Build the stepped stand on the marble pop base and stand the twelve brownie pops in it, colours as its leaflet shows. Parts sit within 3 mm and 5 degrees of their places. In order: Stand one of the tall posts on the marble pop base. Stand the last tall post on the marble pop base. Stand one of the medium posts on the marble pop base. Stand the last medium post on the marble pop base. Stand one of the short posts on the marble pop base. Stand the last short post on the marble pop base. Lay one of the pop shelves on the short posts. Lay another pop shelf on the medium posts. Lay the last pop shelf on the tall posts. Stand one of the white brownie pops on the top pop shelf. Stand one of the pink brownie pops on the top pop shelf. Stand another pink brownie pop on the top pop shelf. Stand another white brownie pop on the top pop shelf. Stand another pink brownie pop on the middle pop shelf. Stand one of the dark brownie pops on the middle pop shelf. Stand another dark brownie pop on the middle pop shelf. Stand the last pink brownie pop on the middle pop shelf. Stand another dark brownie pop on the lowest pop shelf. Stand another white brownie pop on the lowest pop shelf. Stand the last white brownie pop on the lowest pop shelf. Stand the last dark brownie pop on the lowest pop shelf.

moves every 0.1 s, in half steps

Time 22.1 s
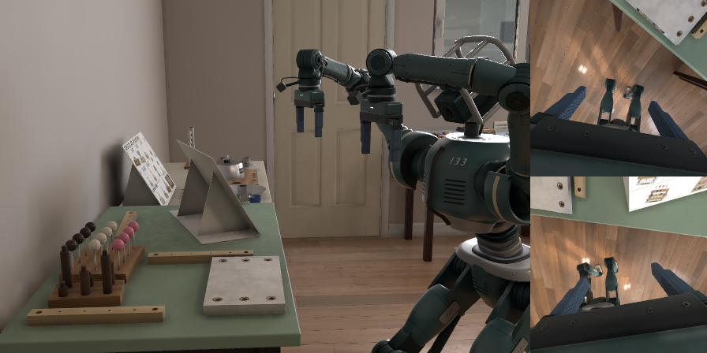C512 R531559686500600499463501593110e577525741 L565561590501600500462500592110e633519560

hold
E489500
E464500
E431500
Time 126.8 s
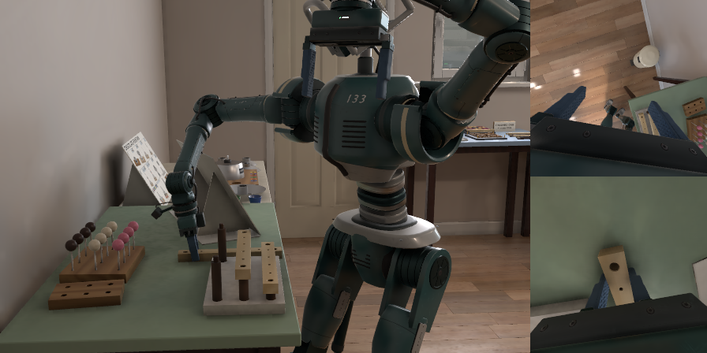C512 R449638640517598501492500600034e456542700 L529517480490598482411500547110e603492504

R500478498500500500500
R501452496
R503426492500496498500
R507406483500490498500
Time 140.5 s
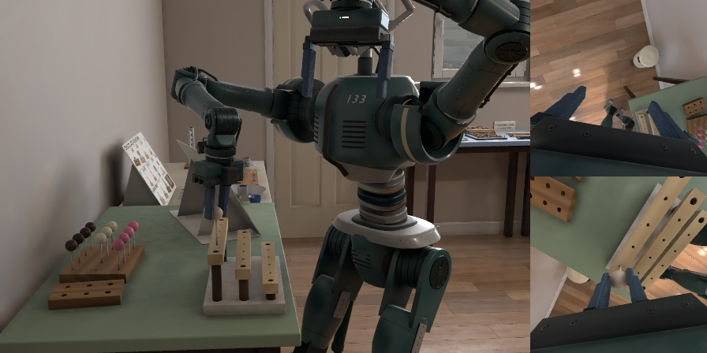C512 R470590570489599504568504573029e449519636 L529517480490598482411500547110e603492504

R502514502
R500512502
hold
R500506500500500500509
hold
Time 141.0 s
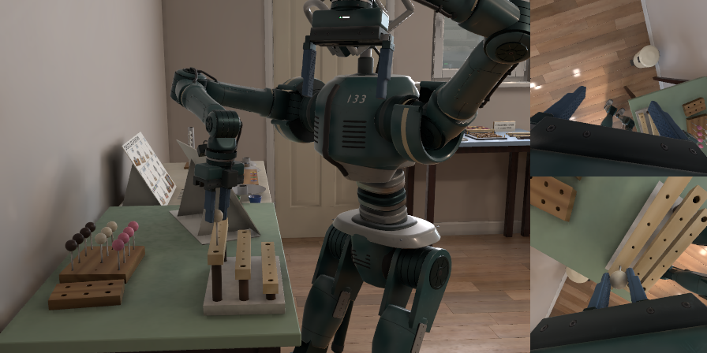C512 R470591570488599504568505574029e449520636 L529517480490598482412500547110e603492504

R500506502502500500511
R500504502
R500500500500500500500
hold
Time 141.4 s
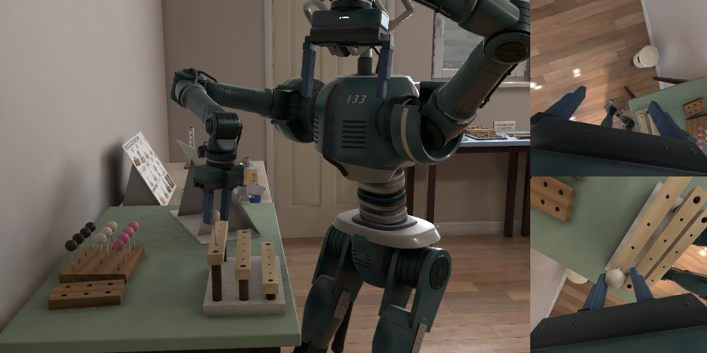C512 R470592570488599504568505574040e449520636 L529517480490598482411500547110e603492504

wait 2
R500498500
R500492500
R500480500
R498456502
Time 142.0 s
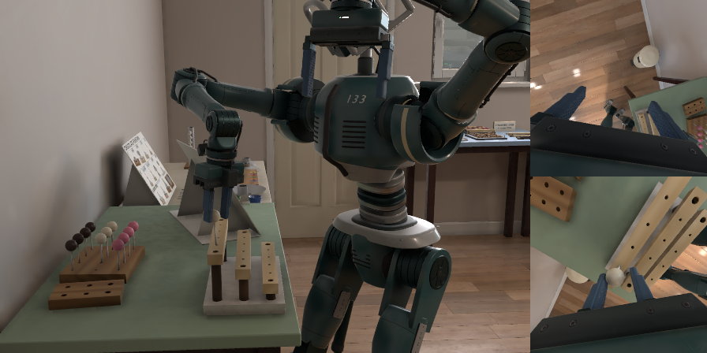C512 R471591570488599504567505574040e449519636 L529517480490598482411500547110e603492504

R493430503e506462515
R483412508e506456525
R467410516500502498500e503462537
R445434531499502496500e497480550
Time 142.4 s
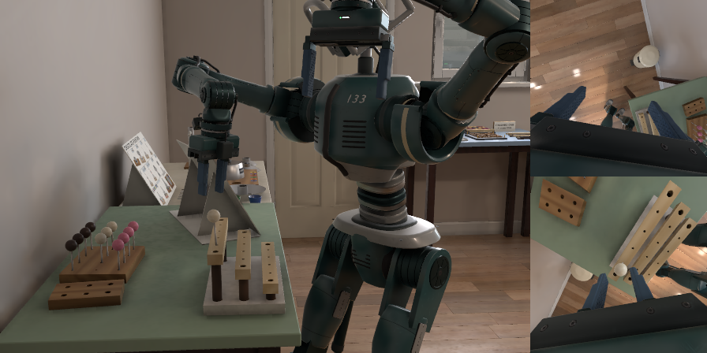C512 R467573572489599504568505573040e450512641 L529517480490598482412500547110e603492504

R423468542499502496500
R410506548499502496500
R411534546499504496500
R415552544
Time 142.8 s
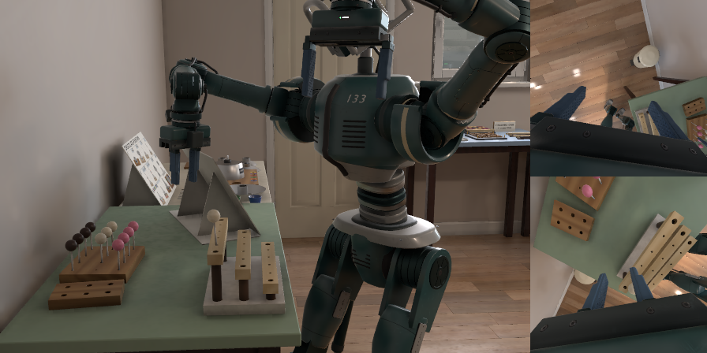C512 R450572581492600503569504572040e447515654 L529517480490598482412500547110e603492504

R417558545500504498500
R417560545501502496500
R417560543499502496500
R419558543498504498500
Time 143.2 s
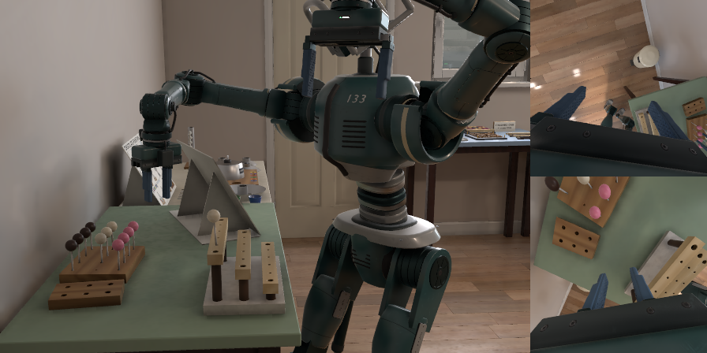C512 R432584589496600502571502571040e445523663 L529517480490598482412500547110e603492504

R419558543498504498500e498528526
R421558543498502498500e498524516
R421560543499502496500
R425560542
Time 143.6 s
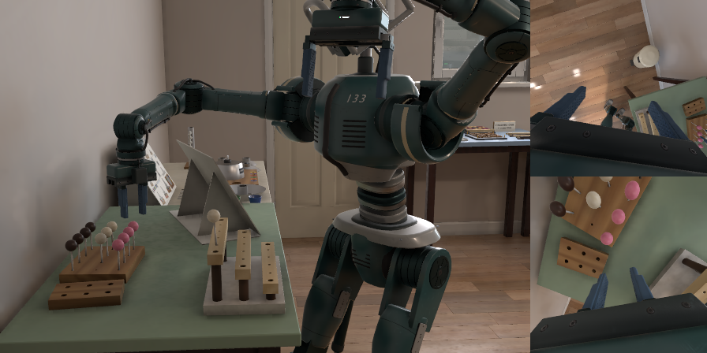C512 R416597598498600501572500569040e445529667 L529517480490598482412500547110e603491504

R432558539498502498500
R445552531
R463540519500502500500
R483524508500502500500
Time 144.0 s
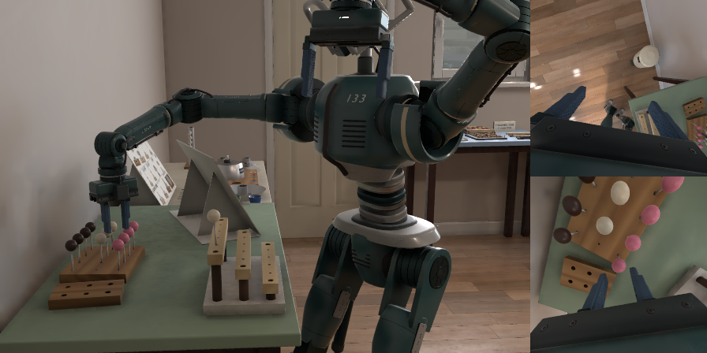C512 R404607604500600500573500568040e444535666 L529517480490598482412500547110e603491504

R496508501
hold
hold
R504520501
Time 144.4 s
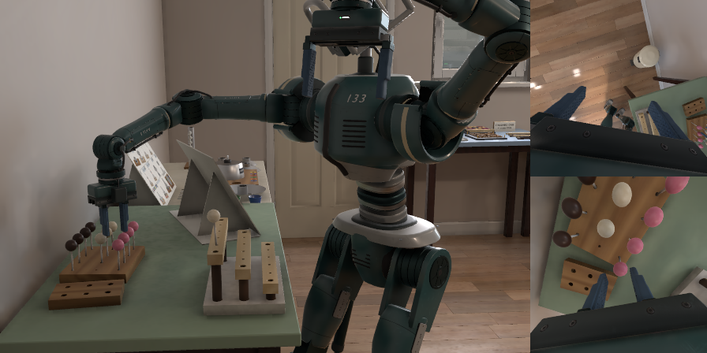C512 R403608604500600500573500568040e444536666 L529517480490598482411500547110e603491504

R506540501
R506552503
R502546500
R500528500
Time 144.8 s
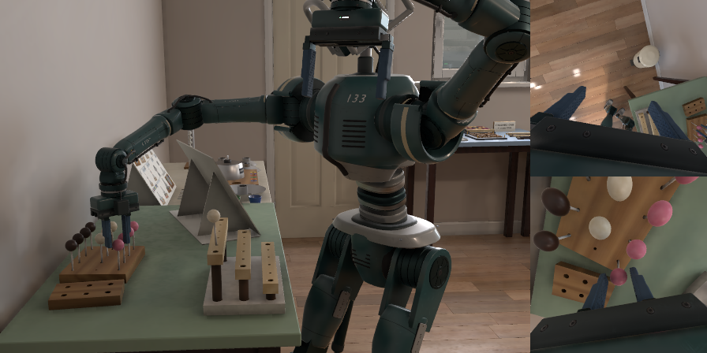C512 R404617605500600500573500568040e444540665 L529517480490598482412500547110e603491504

R500510500
hold
R500500500500500500487
hold
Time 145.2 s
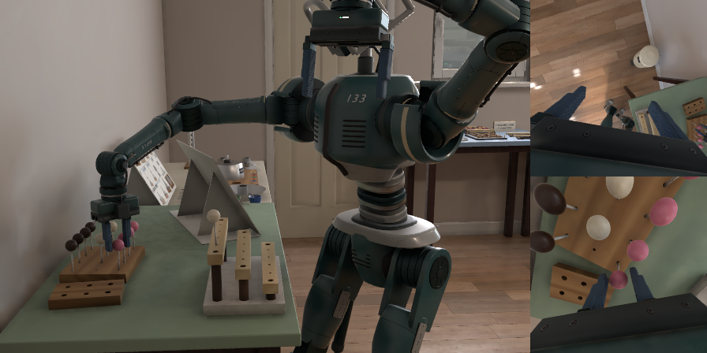C512 R404619605500600500573500568037e444540664 L529517480490598482412500547110e603491504

R500500500
hold
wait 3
R500498500
R500494500
